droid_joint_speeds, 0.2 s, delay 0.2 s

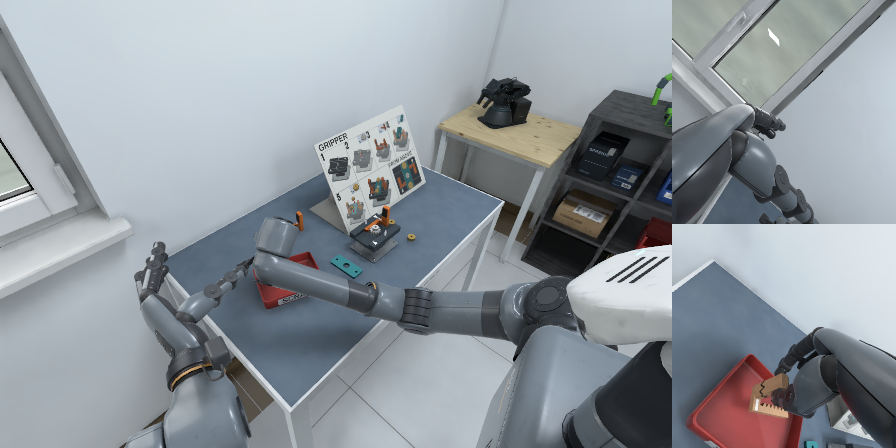R joints 46 12 -19 81 -11 -98 46, 693 -197 903, 0 -18 -98, 88 -47 8, 5, tips 16 32 123, 25 61 124, 6 45 63, -14 43 56. L joints 29 25 7 125 -135 56 -97, 556 68 1204, 39 -92 -1, -91 -39 -14, 96, tips 17 13 122, 29 -106 123, 6 -107 125, -18 -107 121. Torso joints 555. Camera 198 255 1582, 42 -63 -65, -84 -55 0

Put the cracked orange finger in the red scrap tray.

[-0.02, -0.01, -0.01, -0.03, -0.01, 0.04, 0.02, 1.00, 0.000, 0.000, 0.000, 0.000, 0.000, 0.000, 0.000, 0.000, 0.000, 0.000, 0.000, 0.000, 0.00, 0.00, 0.00, 0.00, 0.00, 0.00, 0.00, 0.00, 0.000, 0.000, 0.000, 0.000, 0.000, 0.000, 0.000, 0.000, 0.000, 0.000, 0.000, 0.000, 0.000]
